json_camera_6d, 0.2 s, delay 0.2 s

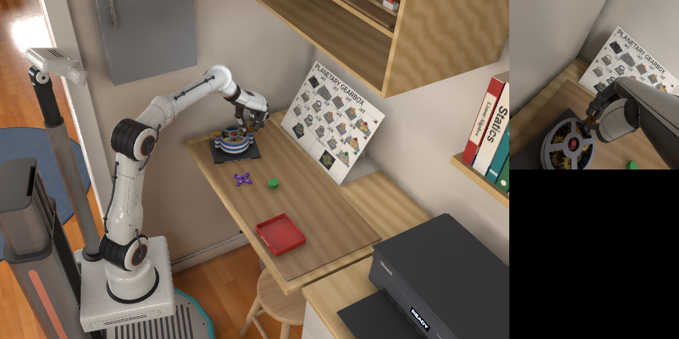R -16 -165 1887, 0 74 67, 89 -30 34, 17, tips 20 46 178, 34 83 178, 8 85 179, -15 61 80, -31 59 72. Base. Camera 1245, 1 -75 -67
{"arm": {"position": [-0.016, -0.165, 1.887], "rotation": [-0.453, -0.601, 0.658, 0.891, -0.304, 0.337], "gripper": 0.017, "thumb": [0.020, 0.046, 0.178], "index": [0.034, 0.083, 0.178], "middle": [0.008, 0.085, 0.179], "ring": [-0.015, 0.061, 0.080], "little": [-0.031, 0.059, 0.072]}, "base": [0.000, 0.000, 0.000]}

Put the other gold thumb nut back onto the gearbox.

{"arm": {"position": [-0.016, -0.164, 1.887], "rotation": [-0.453, -0.601, 0.658, 0.891, -0.304, 0.336], "gripper": 0.029, "thumb": [0.020, 0.039, 0.177], "index": [0.034, 0.093, 0.177], "middle": [0.008, 0.094, 0.177], "ring": [-0.015, 0.058, 0.084], "little": [-0.030, 0.057, 0.076]}, "base": [0.000, 0.000, 0.000]}
